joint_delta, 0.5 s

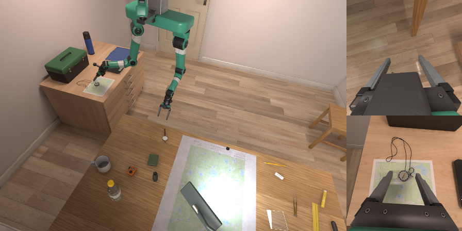R joints 45 6 88 157 65 41, 238 -561 719, 10 -60 -79, -99 -15 -1, 65. L joints 0 -20 81 0 -33 0, 238 199 572, 48 0 -88, 0 -100 0, 80. Torso joints 306. Base. Camera 1284 737 1938, -61 -25 -75, -45 89 7

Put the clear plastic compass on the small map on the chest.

R480484662508643459515 L500500500501500499500 B500500500
